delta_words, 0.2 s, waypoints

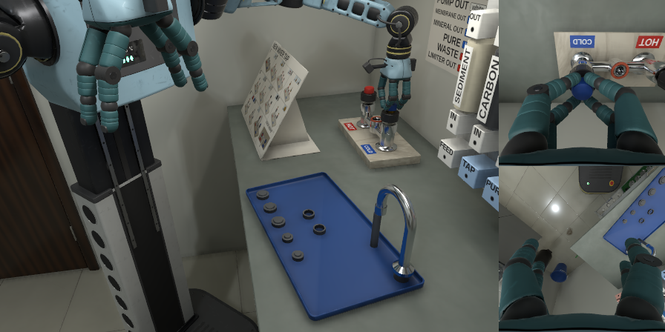R -126 141 411, 0 100 0, 61 0 79, 112, tips 19 -66 131, 19 66 131, -19 66 131, -19 -66 131. L 368 419 996, 0 100 0, -10 0 100, 3, tips 19 10 130, 19 -9 130, -19 -9 130, -19 10 130. Base. Camera 586, -4 51 86, 100 7 0

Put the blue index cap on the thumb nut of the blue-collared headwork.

R right 0 L left 1 down 7 away 1 tipaway 0 close 3t499496499i500507497m500506497r500494498 B500500500
